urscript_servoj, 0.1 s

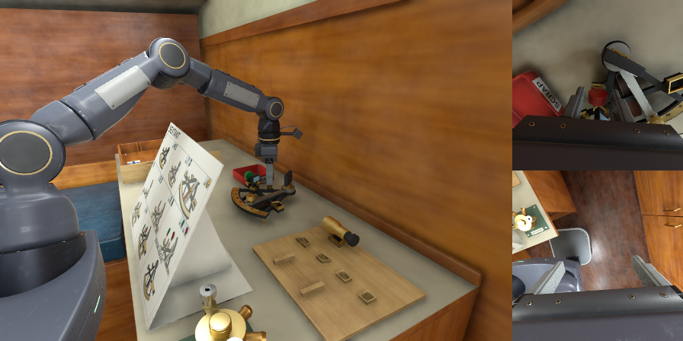R joints 12 -12 5 94 -19 95 -10, 300 -352 395, 0 0 -100, 0 -100 0, 110. L joints 32 53 6 53 -25 66 -34, 559 507 65, 0 1 -100, -24 -97 -1, 42. Torso joints 583. Base. Camera 365 -324 406, 17 92 -34, 98 -19 -3
servoj([0.2109, -0.2090, 0.0840, 1.6350, -0.3307, 1.6630, -0.1682]) # right
rq_move(0) # right
servoj([0.5573, 0.9272, 0.1078, 0.9215, -0.4439, 1.1505, -0.5908]) # left
rq_move(159) # left
set_torso([0.583])
set_base([0.000, 0.000, 0.0000])

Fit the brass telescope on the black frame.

servoj([0.5545, 0.9195, 0.1081, 0.9223, -0.4429, 1.1573, -0.5906]) # left
